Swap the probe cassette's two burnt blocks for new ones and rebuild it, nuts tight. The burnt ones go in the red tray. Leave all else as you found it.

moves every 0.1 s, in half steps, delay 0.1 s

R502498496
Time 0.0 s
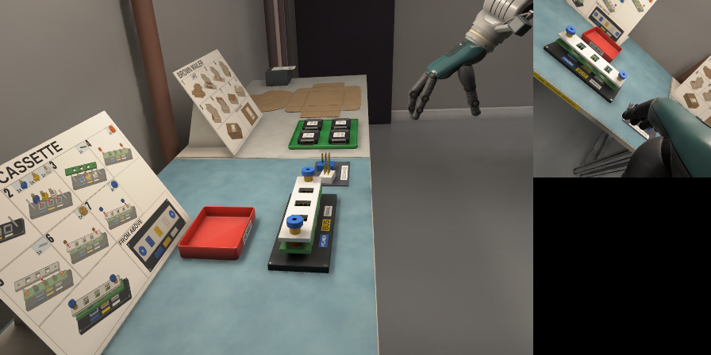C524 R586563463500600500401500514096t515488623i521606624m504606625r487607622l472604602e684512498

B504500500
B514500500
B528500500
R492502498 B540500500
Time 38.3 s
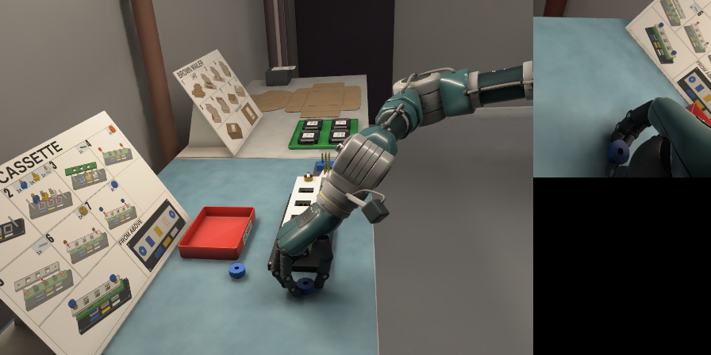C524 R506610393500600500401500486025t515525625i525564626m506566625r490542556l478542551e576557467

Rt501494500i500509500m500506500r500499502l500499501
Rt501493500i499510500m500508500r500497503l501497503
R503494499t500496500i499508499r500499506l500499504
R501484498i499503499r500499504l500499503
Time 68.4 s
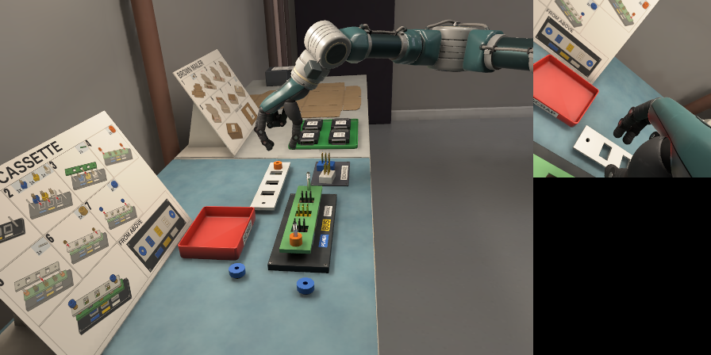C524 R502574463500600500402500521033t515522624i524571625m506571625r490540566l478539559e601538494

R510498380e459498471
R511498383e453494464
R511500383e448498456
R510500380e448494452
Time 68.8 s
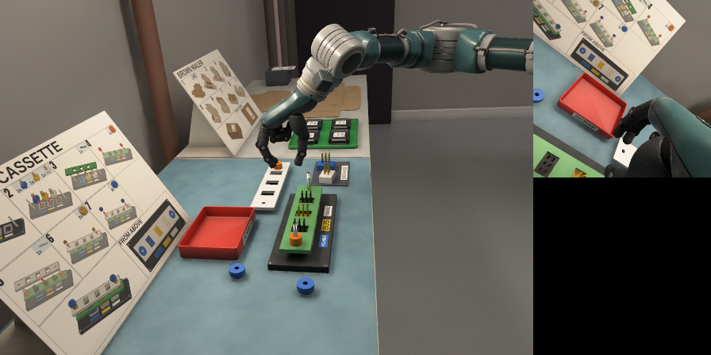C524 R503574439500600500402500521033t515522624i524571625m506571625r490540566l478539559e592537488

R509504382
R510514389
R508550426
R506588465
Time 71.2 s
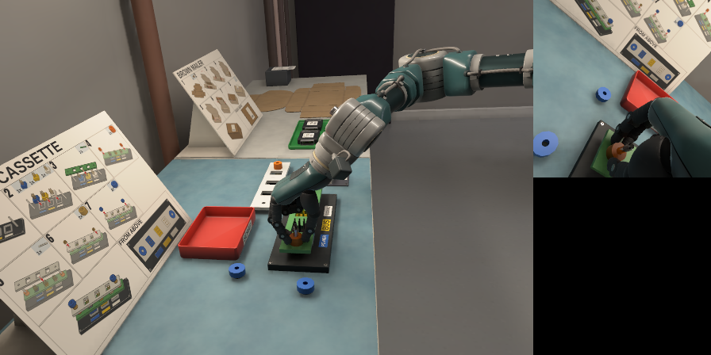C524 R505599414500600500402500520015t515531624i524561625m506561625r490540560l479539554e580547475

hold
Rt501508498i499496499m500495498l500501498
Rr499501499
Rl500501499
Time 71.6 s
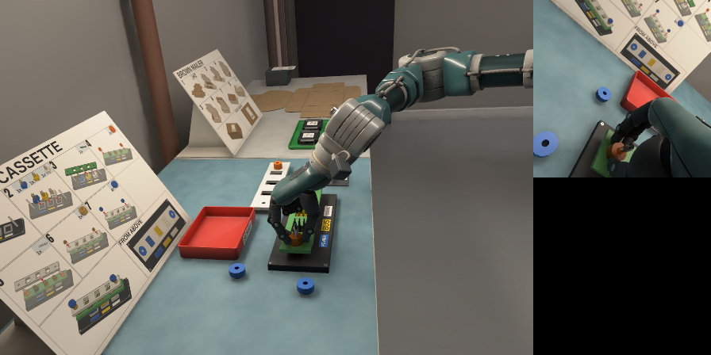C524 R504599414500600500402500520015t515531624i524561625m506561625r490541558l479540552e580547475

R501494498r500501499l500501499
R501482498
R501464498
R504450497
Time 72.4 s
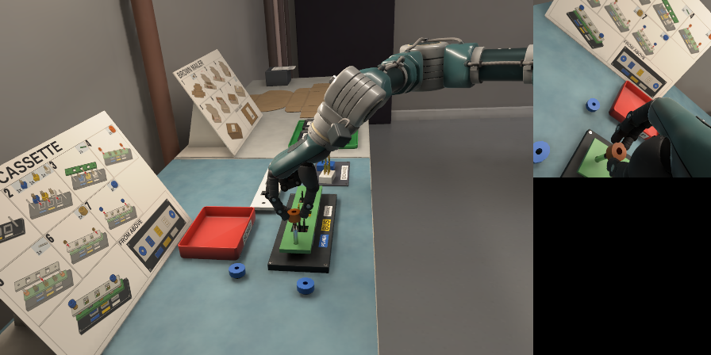C524 R504585414500600500402500520016t516530624i524561625m506561625r490542556l478541551e580542476

R482494573e530492535
R477506591
R475512597
R474514599t501510497i499495498
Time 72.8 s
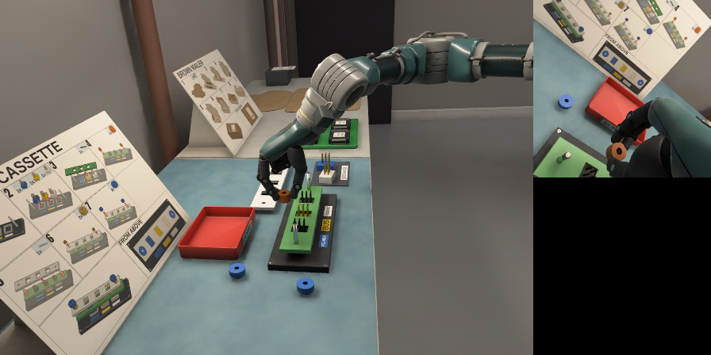C524 R500584430500600500402500520016t516530624i524561625m506561625r490543556l478542551e585540481

R475514597t501511497i499494498m500494498
R475514597t501512497e523506520
R475514597e519504516
R475522597e516508512
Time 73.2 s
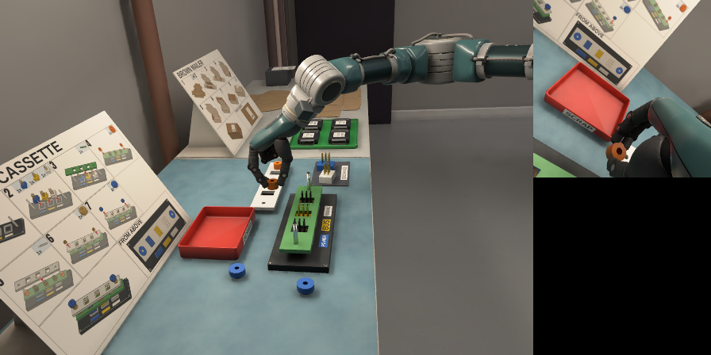C524 R495587451500600500402500520015t516531624i524561625m507561626r490543556l478542551e591542487

R479536588e513516509
R482550573e509522504
R489558550e498524499
R494556526e499522497
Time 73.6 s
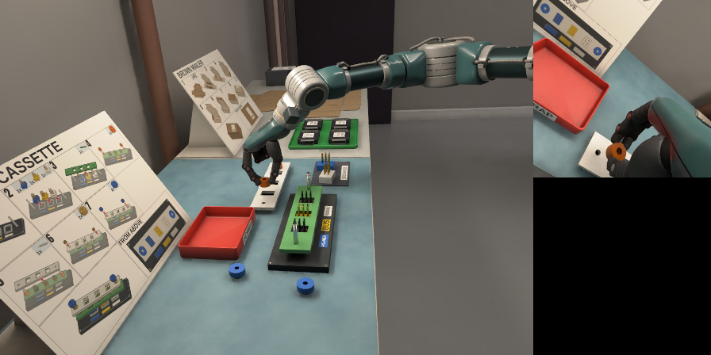C524 R490596469500600500402500520015t516531624i524561625m507561626r490543556l478542551e594545489

R498544508
R502530501
R504518497
hold
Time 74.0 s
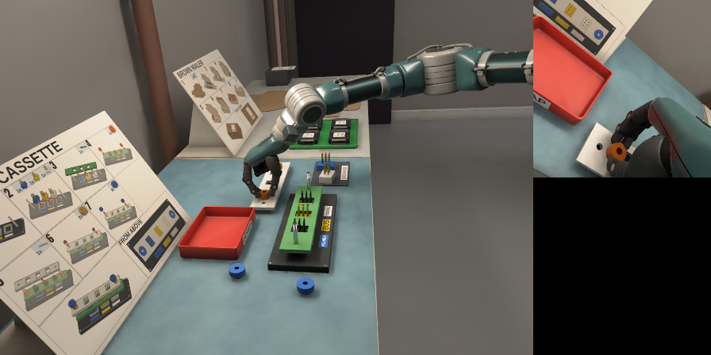C524 R490605471500600500402500520015t516531624i524561625m507561626r490543556l478542551e594548489

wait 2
R501500498t501506498i500497499m499496498
Rt500501500i500499500m500499500
R502498496t500499500i500501500m500501500
Rt500499500i500502500m500502500
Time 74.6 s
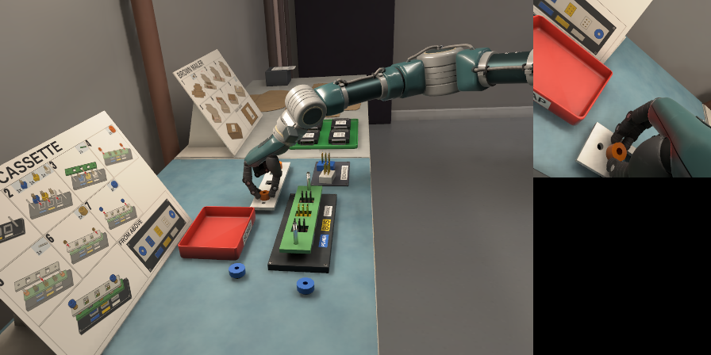C524 R490605471500600500402500520016t516530624i524561625m506561625r490543556l478542551e594549488

Rt500499500i500503500m500503500
Rt500498500i500503500m500503500
R503498499t500493500i500508500m500508500r500499502l500499501
R503494499t500495500r500498506l501498505
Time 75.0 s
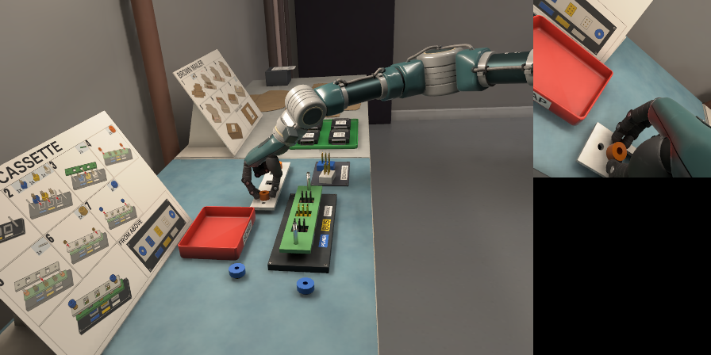C524 R490605471500600500402500521021t515528625i524564625m506564626r490543556l478542551e594549488

R503484499r500500505l500499503
R502470496m500501500r500499503l501499505
R502454496r500500502l500500503
R502440496t500496500i500504500m500504500r500500502l500500502
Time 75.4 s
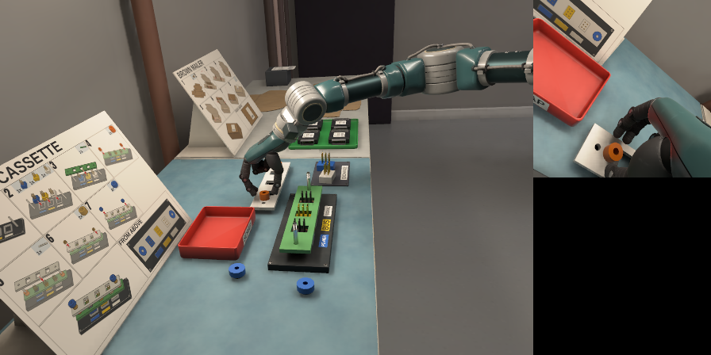C524 R490602471500600500402500521033t515523625i524571625m506571626r490541561l478540555e594548489

R501426498t500490500i500509500m500509500r500500502l500500502
R507424490t500486500i500514500m500514500r500500502
R520430472t500486500i500513500m500513500r500500502
R535448448l501499501e505472507
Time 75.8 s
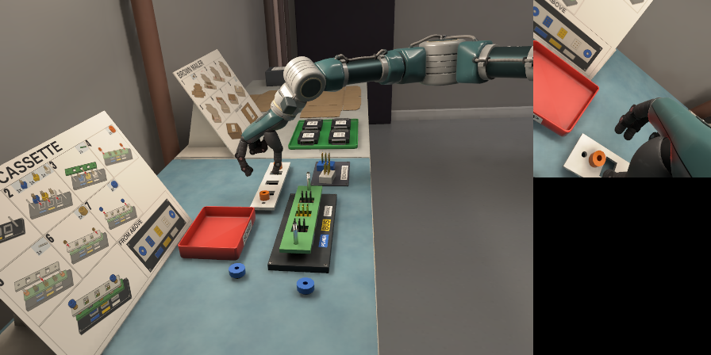C524 R490589471500600500402500521051t515514625i524580625m506580626r490541564l478540559e595543489

R548472430r500499501
R555490420r500499501
R557500416
R557504416
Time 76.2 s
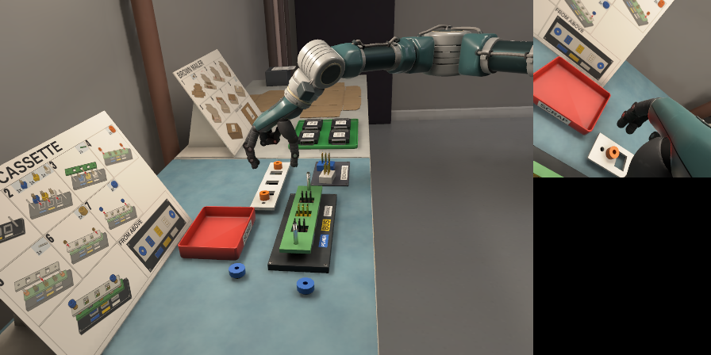C524 R498582458499600500402499521068t515505625i524588625m506588626r490540565l479539560e597539491

R554510417
R543530434
R525562463
R509580487
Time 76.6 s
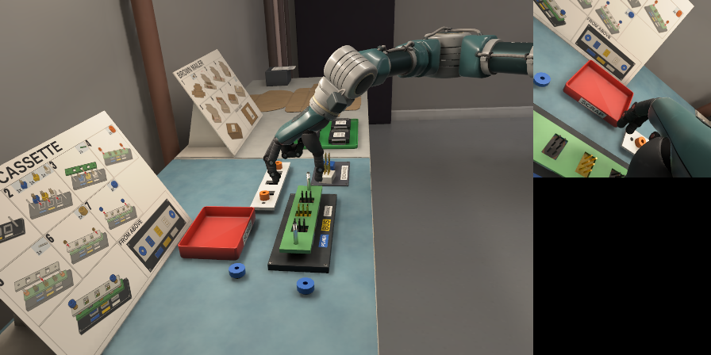C524 R509585442499600500402499521068t515505625i524588625m506588626r490540566l479539560e597541491

R502580496e501526498
R502560496
R504540497
R504522497t500504500i500495500m500495500
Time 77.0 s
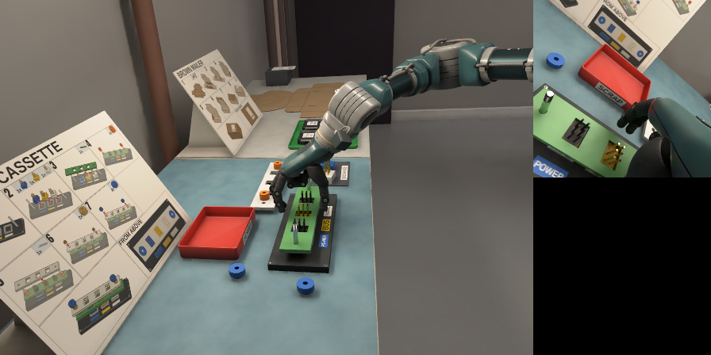C524 R510600441500600500402500521068t515505625i524588625m506588626r490540566l479539560e597546491

R503510499
R501502498t500504500i500495500m500495500
Rt500504500i500495500m500495500
Ri500495500m500495500
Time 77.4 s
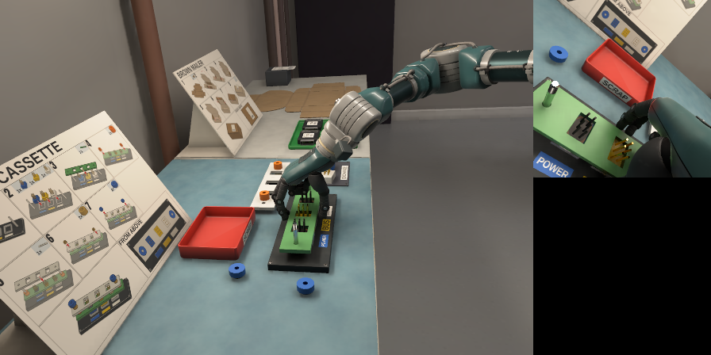C524 R510603441500600500402500521060t515508625i524583625m506583626r490540566l479539560e597548491

Rt500504500i500495500m500494500
Rt500504500i499500500m500499500
Ri499498500m500498499
Rt501514498i499493499m500493498r500500498l500500498
Rt501523496i499487498m500487496r500500497l501500497
Rt502525495i499486498m499486496
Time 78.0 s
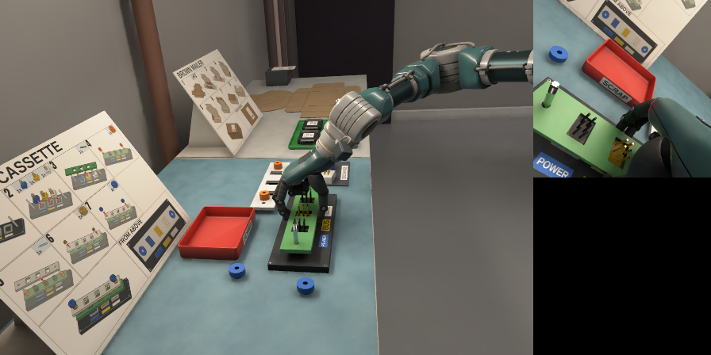C524 R510603441500600500402500520052t515512625i523580625m506580625r490540565l478539559e597548491

Rt502526495i499485498m499485496r500500497l501501497
Rr500500497
Rl500500498
R501496498r500501497l500500498
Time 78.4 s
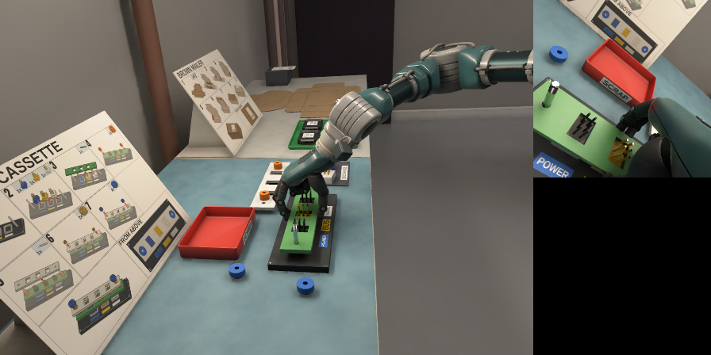C524 R510603441500600500402500520050t515513624i523579625m506579625r490540561l479540555e597548491

R501488498501500498500
R501476498t501526495m500486497r500501497l500501498
R501464498500500500500
R501458498
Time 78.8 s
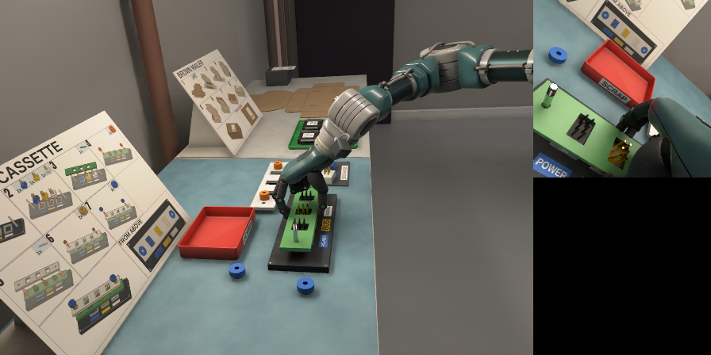C524 R509602441501600500402501520050t515513624i523578625m506578625r490541558l478540553e597547491

R502460496r500501499l500501499
R502464496
R501474498
R503484499r500501499
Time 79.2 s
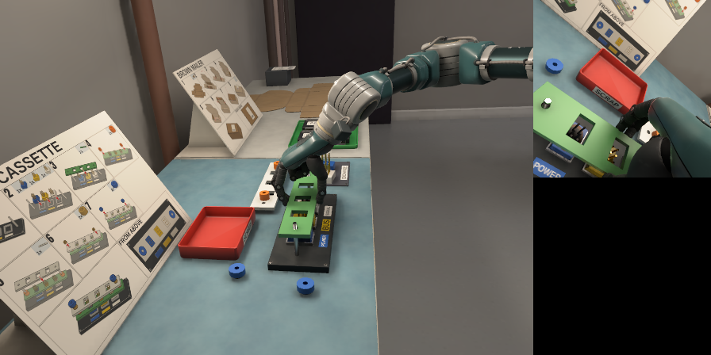C524 R509594440501600500402501520050t515513624i524578625m506578625r490542557l478541552e597544491

R503494499
hold
hold
R502490496
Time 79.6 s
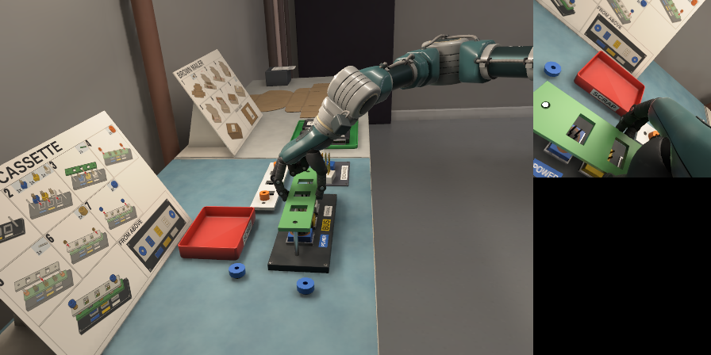C524 R509592441501600500402501520050t515513624i524578625m506578625r490543556l478542551e597544491

R502480496
R502470496
R502468501
R495468520
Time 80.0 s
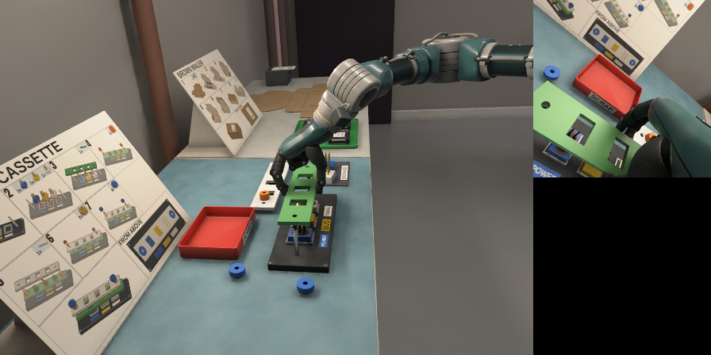C524 R509588440500600500402500520050t515513624i524578625m507578625r490543556l478542551e596543491

R487472545e516482512
R478482572
R475492588
R471498595
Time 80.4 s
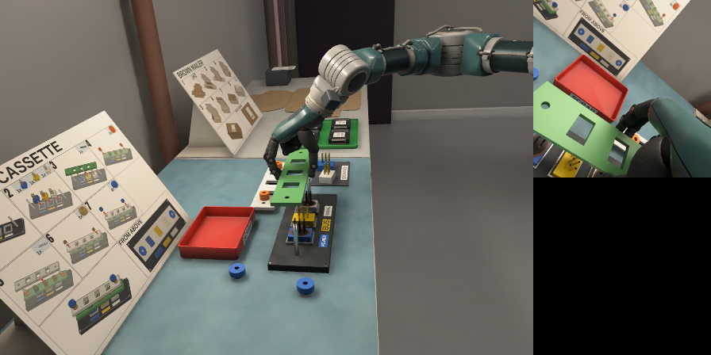C524 R506584452501600500402501520050t515513624i524578625m507578625r490543556l478542551e599540493

R470498597
R470500597
R470504597
R471512595
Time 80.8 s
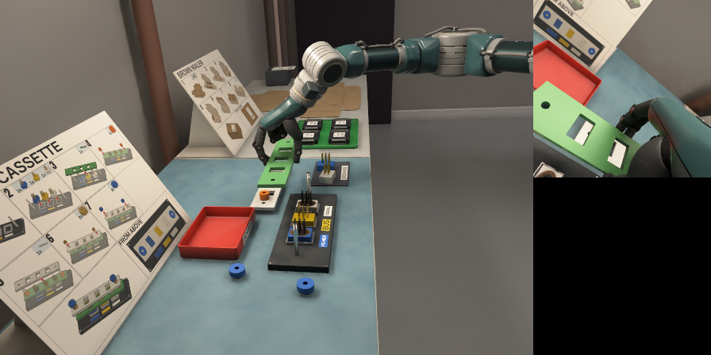C524 R500584473501600500402501520050t515513624i524578625m507578625r490543556l478542551e602541495

R473526587e496508496
R479548570e490514493
R486564551e488520492
R493564528
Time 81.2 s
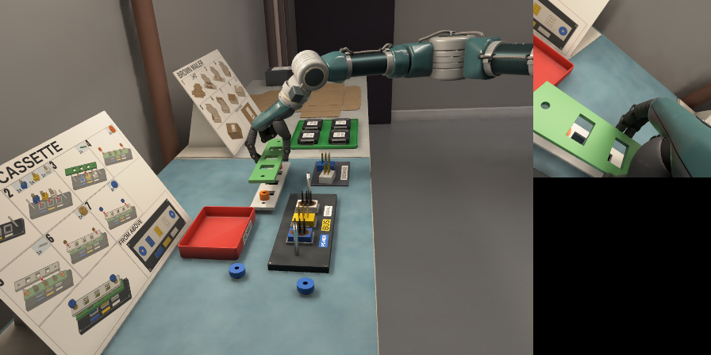C524 R495592490501600500402501520050t515513624i524578625m507578625r490543556l478542551e601543494

R497552510
R501534498
R504522497
R502508496
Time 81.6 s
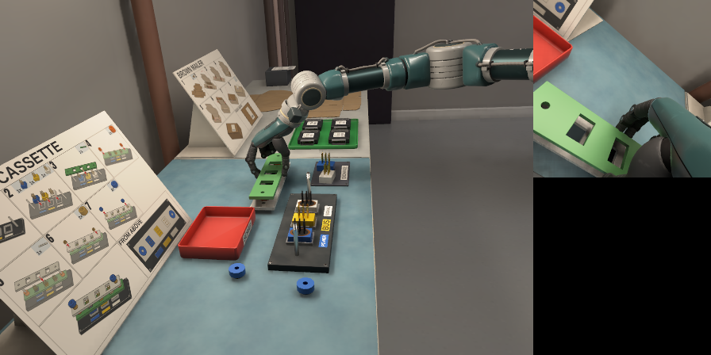C524 R494602493500600500402501520050t515513624i524578625m507578625r490543556l478542551e600547493

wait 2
Rt501514498i500493499m499493498
Rt500501500i500501500m500500501
R503498499t500499500m500501500
Rt500499500i500502500m500502500
Rt500499500i500502500m500502500
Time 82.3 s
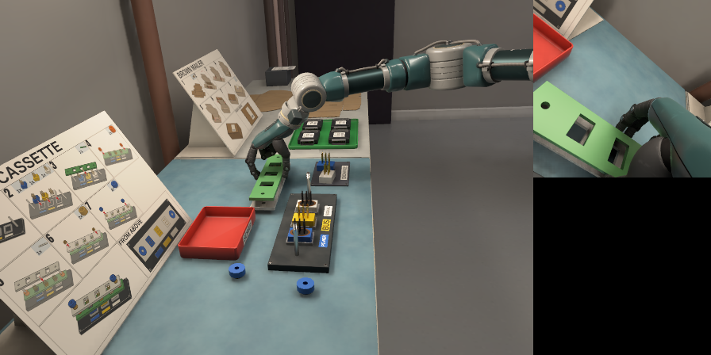C524 R494603493500600500402500520055t515510624i524580625m506580626r490543556l478542551e600547493

Rt500498500i500503500m500503500
R502498496t500493500i500508500m500508500r500500503l500499501
R502494496t500495500r500499504l501497503
R502484496r500498507l501498505
R504470497
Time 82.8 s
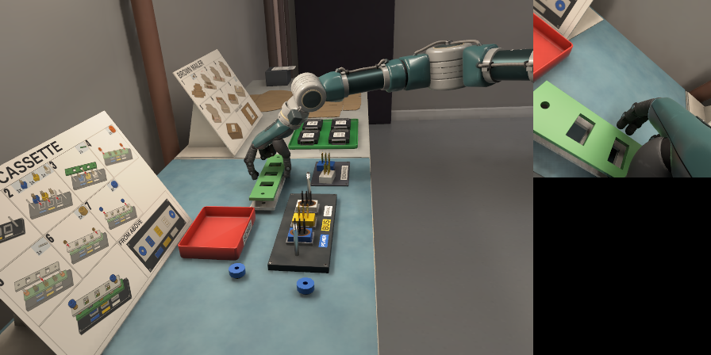C524 R494603493500600500402500520067t515505624i524587625m506587626r490542558l478540553e600547493

R504454497r500500503l500500502
R502440496r500500502l500500502
R502424496r500500502
R509424482t500505500i500495500m500495500r500499502l500500503
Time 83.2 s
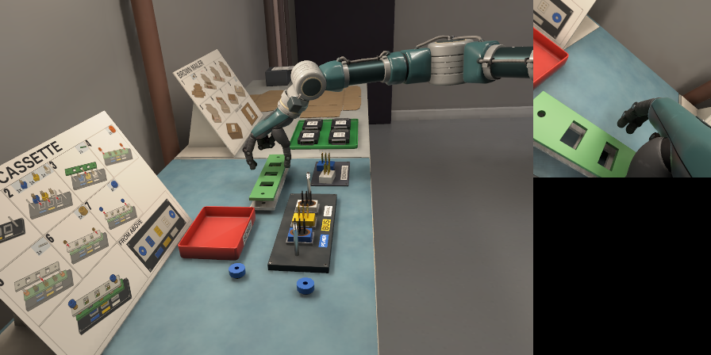C524 R494595493500600500402500521069t515505624i524588625m506589626r490541564l478539557e601545494

R525440454
R538464427t500505500i500495500m500495500e522484513
R547482414t500501500i500499500m500499500e522488513
R550494407t501506500i500497500m500497499r500500499l501500499
